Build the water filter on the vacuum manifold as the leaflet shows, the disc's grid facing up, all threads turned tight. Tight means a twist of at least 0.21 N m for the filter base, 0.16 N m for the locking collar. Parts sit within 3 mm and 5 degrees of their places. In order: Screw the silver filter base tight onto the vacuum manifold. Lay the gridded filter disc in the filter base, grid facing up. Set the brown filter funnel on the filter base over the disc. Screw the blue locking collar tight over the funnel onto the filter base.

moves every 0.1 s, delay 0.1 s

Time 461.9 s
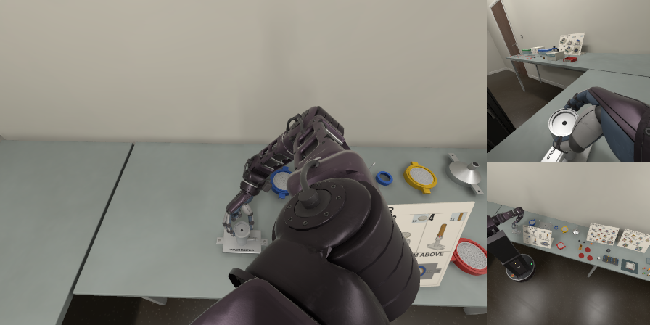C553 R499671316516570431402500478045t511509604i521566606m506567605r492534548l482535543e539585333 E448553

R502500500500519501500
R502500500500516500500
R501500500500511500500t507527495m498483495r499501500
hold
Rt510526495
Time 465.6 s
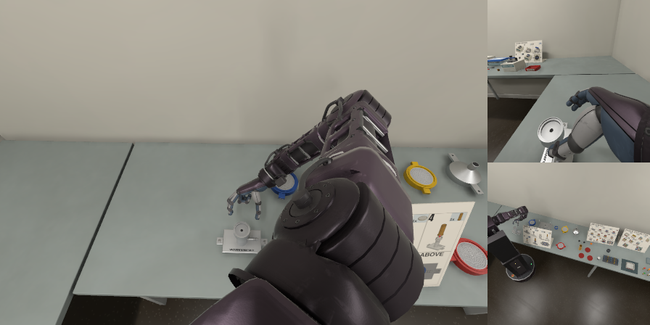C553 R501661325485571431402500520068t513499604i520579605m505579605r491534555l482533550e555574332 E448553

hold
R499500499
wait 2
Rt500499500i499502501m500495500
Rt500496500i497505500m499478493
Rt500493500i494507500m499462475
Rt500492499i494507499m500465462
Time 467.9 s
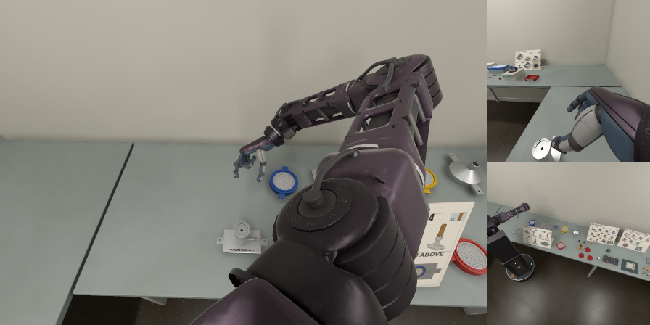C553 R504628340486571431402500521032t513509605i513570605m506536562r491534555l482533550e565556330 E448553

R502462516i500505500
R502469512t500498500
R501478509
R500487505
R499494502
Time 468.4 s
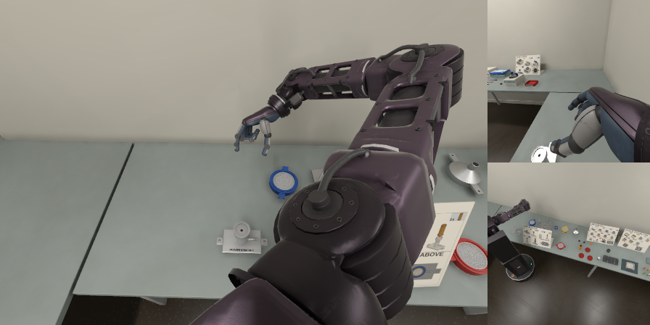C553 R506612347486571431402500521039t512504604i513575605m505536562r491534556l482533550e569551327 E448553

hold
hold
hold
B499499500
B496498500
R500499499 B492496500
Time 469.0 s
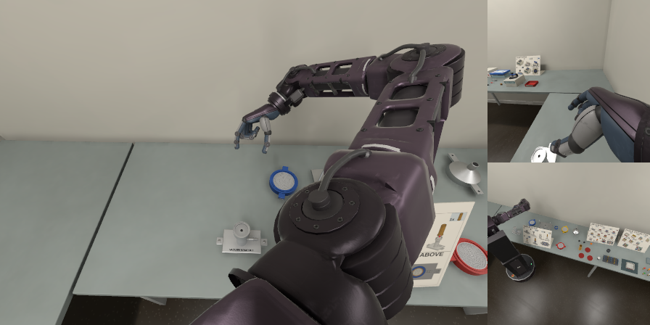C553 R506611347486571431402500520039t512504604i513575605m505536562r491534556l482533550e569550327 E448553

B487494500
B483491500
B478489500
B474487499
B470485499
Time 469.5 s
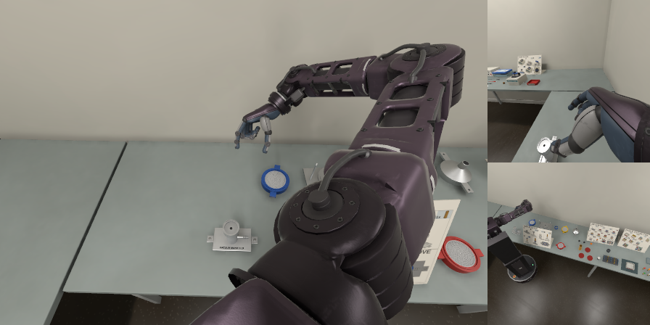C553 R506611347486571431402500520039t512504604i513575605m505536562r491534556l482533550e568550327 E448553

B467483500
B463481500
B460479499
B456477499
B452475499
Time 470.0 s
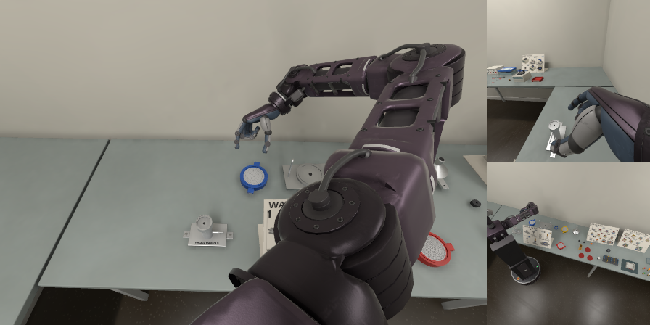C553 R506611347486571431402500520039t512504604i513575605m505536562r491534556l482533550e567550328 E448553

B449474500
B447473499
B445472499
B442470499
B440469500
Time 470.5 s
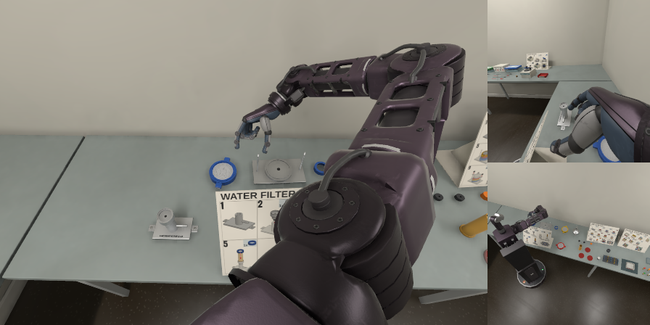C553 R506611347486571431402500520039t512504604i513575605m505536562r491534556l482533550e566550328 E448553

B438469499
B437468499
B435467499
B435466499
B435467499
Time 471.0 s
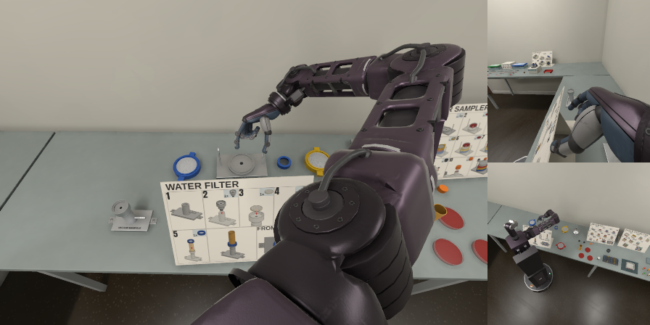C553 R506611347486571431402500520039t512504604i513575605m505536562r491534556l482533550e565550328 E448553

B434466499
B434466499
B434466499
B435467499
B435467499
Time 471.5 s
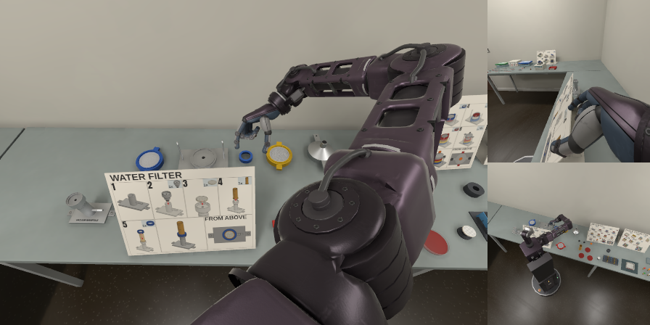C553 R506611347486571431402500520039t512504604i513575605m505536562r491534556l482533550e565550328 E448553

B436467500
B437468500
B438468499
B441470499
B444471499
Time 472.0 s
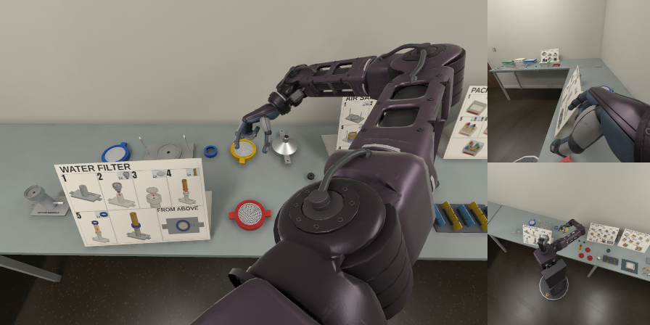C553 R506611347485571431402500520039t512504604i513575605m505536562r491534556l482533550e565550328 E448553

B446472499
B448474499
B451475500
B455477500
B458478499
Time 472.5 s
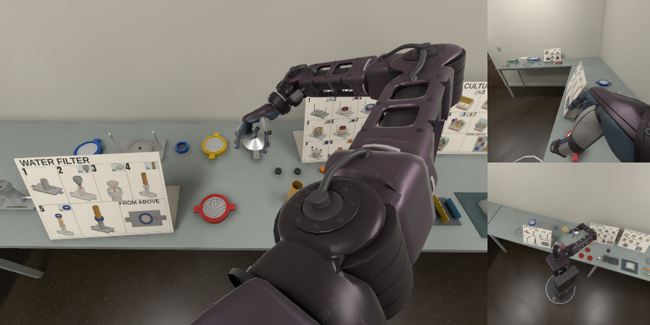C553 R506611347485571431402500520039t512504604i513575605m505536562r491534556l482533550e566550328 E448553

B462481499
B465482500
B469484500
B473486499
B477488499
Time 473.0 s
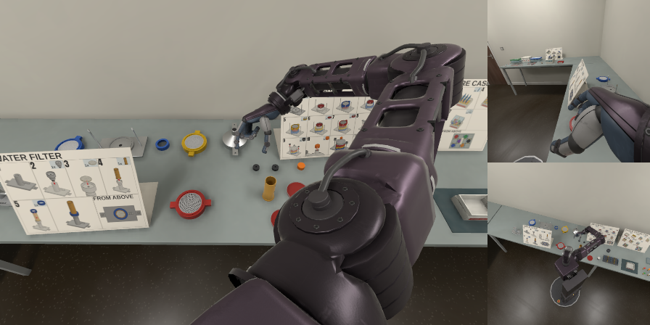C553 R506611347485571431402500520039t512504604i513575605m505536562r491534556l482533550e569550327 E448553

B481491500
B486493500
B490495500
B494497500
hold
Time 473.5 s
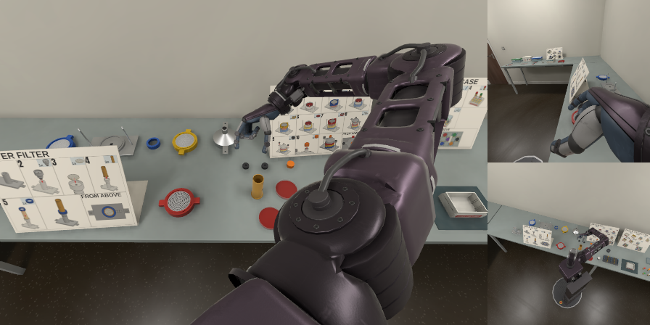C553 R506611347485571431402500520039t512504604i513575605m505536562r491534556l482533550e568550327 E448553

hold
hold
R499501499
R502506496500498498500
R507517491501494495500
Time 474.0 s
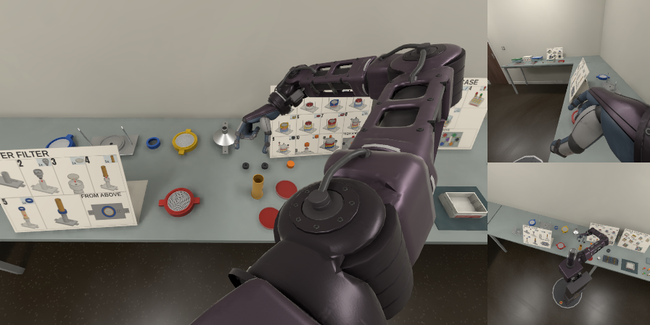C553 R506612347486571431402500520039t512504604i513575605m505536562r491534556l482533550e569550327 E448553

R512530485502489491500
R520542478503483488500
R529551471503477485500
R540557466503471482500
R551559463503465481500
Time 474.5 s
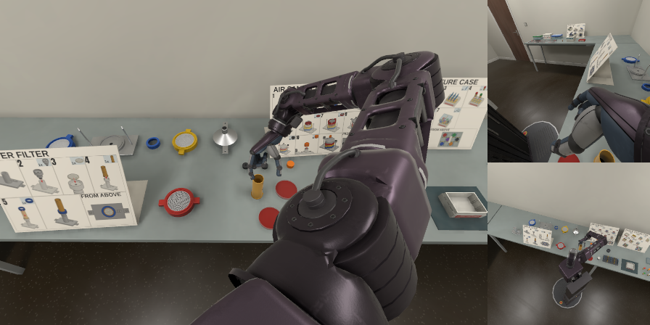C553 R518632337521573435402520491039t512504604i513575605m505536562r491534556l482533550e566555329 E448553

R560556464501459481500
R568551466499454481500e483525506
R572544471496450482500e481525505
R571535479493446485500
R569528487490443486500
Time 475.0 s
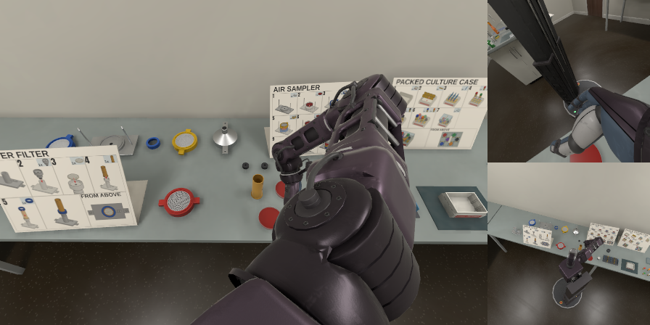C553 R555659321580555477449545427039t512504604i513575605m505536562r491534556l482533550e558567332 E448553

R561522496487444488500
R550519502485445491500
R537517506484447493500e485526495
R525516508483450495500
R515515508483455496500
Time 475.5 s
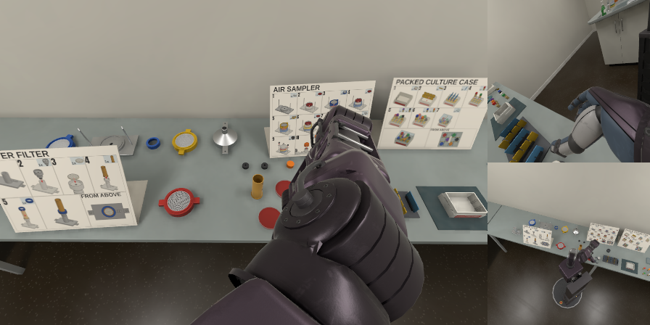C553 R582670323575544548542523412039t512504604i513575605m505536562r491534556l482533550e550582331 E448553

R507515505484460497500
R501514502486466497500
R498512501488473498500
R497509500491481499500
R497505499495488500500
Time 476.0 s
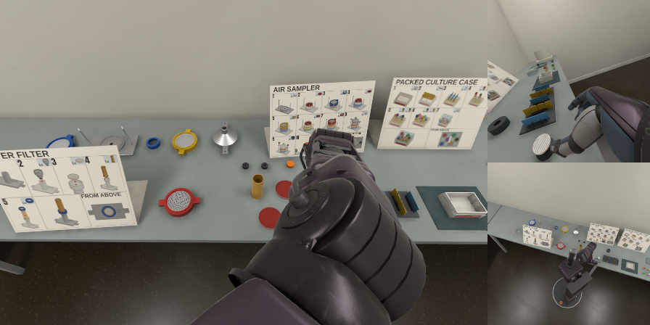C553 R583678327539558572587502451039t512504604i513575605m505536562r491534556l482533550e545592327 E448553

hold
R499500499499499500500
hold
hold
hold
hold
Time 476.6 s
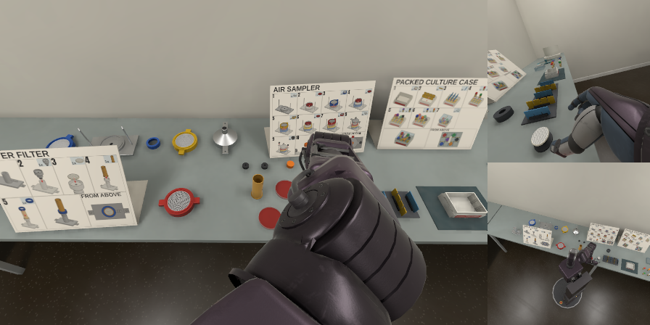C553 R583679326533561572591500458039t512504604i513575605m505536562r491534556l482533550e545593326 E448553

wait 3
R502505507
R504511516500499499500
R506517522500498499500
R507520526500498500500
R508519525e501514489
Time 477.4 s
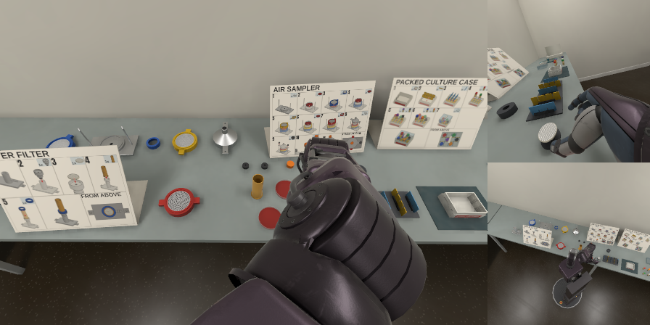C553 R585684334533560573591499459039t512504604i513575605m505536562r491534556l482533550e544596325 E448553

R508517522
R507512515
R503508510
hold
hold
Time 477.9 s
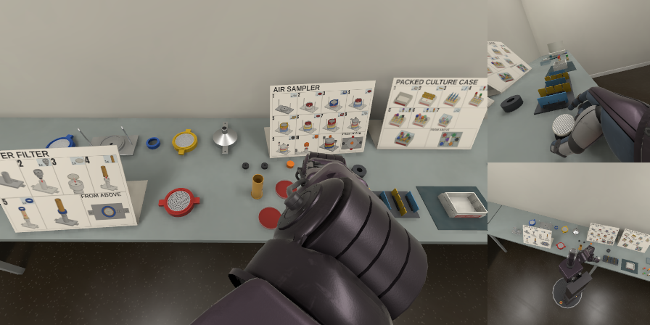C553 R588692343532560573592500460039t512504604i513575605m505536562r491534556l482533550e543602320 E448553

hold
R500499500
hold
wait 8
Rt500506500i500495500
hold
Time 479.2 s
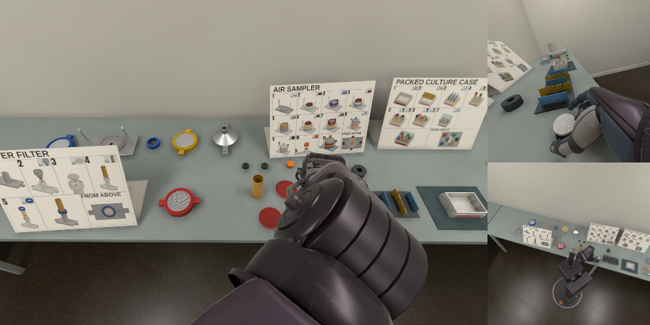C553 R589691343532560573592500460039t512504604i513575605m505536562r491534556l482533550e543602320 E448553

Ri500495500
Rt500504500i500495500
Rt500504500i500495500
Rt500504500i500495500
Rt500504500i500495500
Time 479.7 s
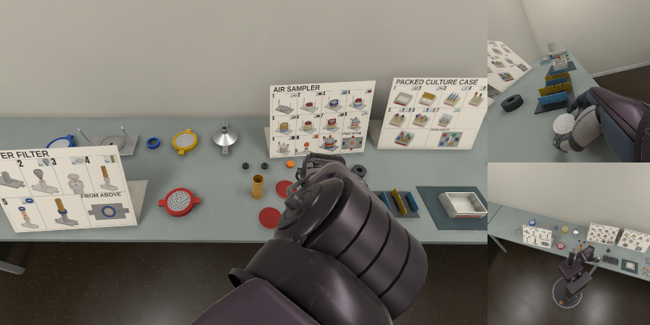C553 R589692343532560573592500460028t512511604i513567605m505536562r491534556l482533550e543602320 E448553

Rt500504500i500495500
Rt500504500i500498500
Ri500496500
Rt501508499i501492499m500500498r500500498l501500498
Rt501510499i501489498m500500497
Rr500500497
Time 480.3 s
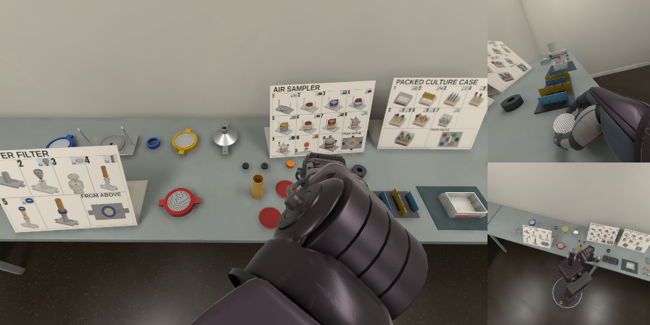C553 R589691343532560573592500460023t512514605i513563606m505536562r491534555l482533549e543602320 E448553

Rt501512498i501488498m500500497l501500498
Ri501489498r500500498
Rm500500497r500500498l500500498
R499495499
R499488499m500500497r500500498l500500498
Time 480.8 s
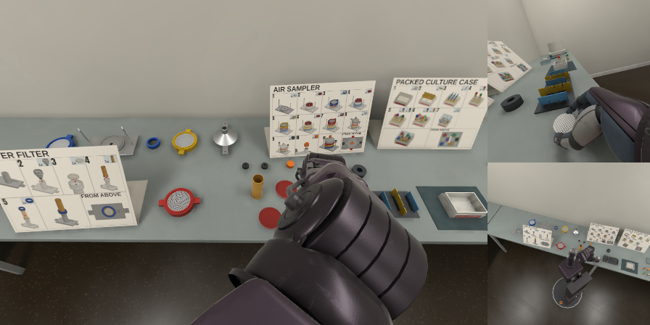C553 R589691343532560573592500460022t513515605i513562605m505537557r492534551l482533546e543602320 E448553

R499480500
R499473500m500500498r500500498l500501498
R499474499
R499480499t500511498m500501498r500501498
R499489499
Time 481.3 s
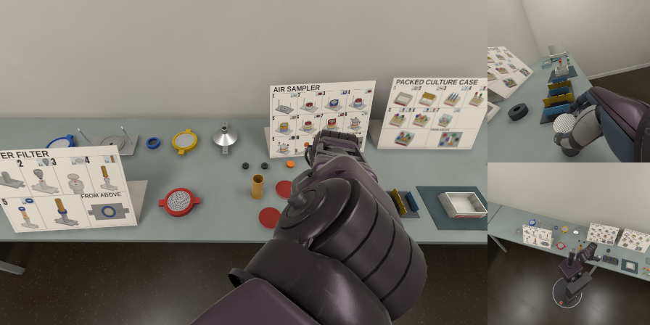C553 R588680343532561573592500460022t513515605i513562605m505537554r492534549l482534544e548592326 E448553

R500495499
hold
hold
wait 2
R499499499501502500500
R499498497501505500500
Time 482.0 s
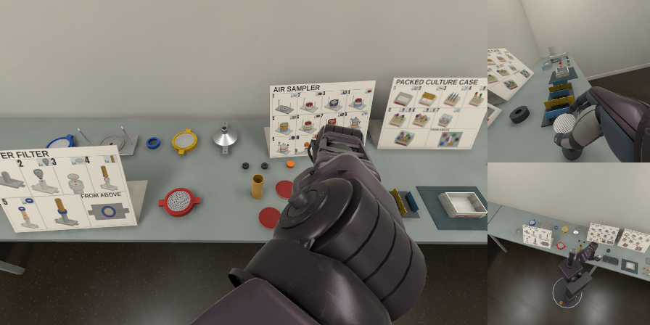C553 R589679343532560573591500460023t512515604i513562605m505538553r492535548l482534544e549589327 E448553

R499497494500509500500
R498497492500513500500
R497496489500517500500e494497505
R495495487500521499500
R492495485500524499500
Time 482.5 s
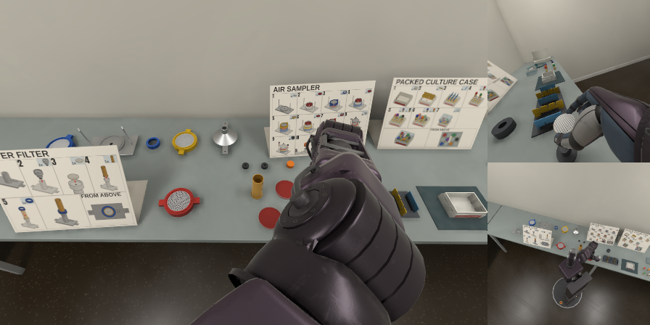C553 R588677339548560564580500440023t512515604i513562605m505538553r492535548l482534544e548588328 E448553

R489495482500527500500
R485495480500530500500e495496504
R479495478500533500500e492497504
R471495477500535500500e492498504
R465493477500538500500e494498503
